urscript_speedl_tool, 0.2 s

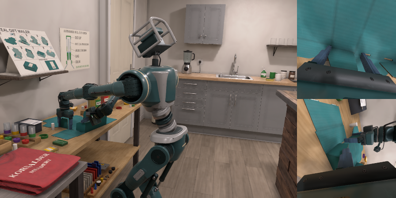R -404 493 1592, -78 50 39, -44 -87 23, 0. L -547 558 1668, -1 100 0, 89 1 -46, 88. Base. Camera 574, 1 20 98, 100 -4 0

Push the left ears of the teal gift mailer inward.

speedl(in_tool([-0.002, -0.001, 0.001, 0.00, 0.00, 0.00]), a=5) # right
rq_move(255) # right
speedl(in_tool([-0.001, 0.011, -0.090, 0.09, 0.01, 0.05]), a=5) # left
rq_move(52) # left
set_base([0.000, 0.000, 0.00])
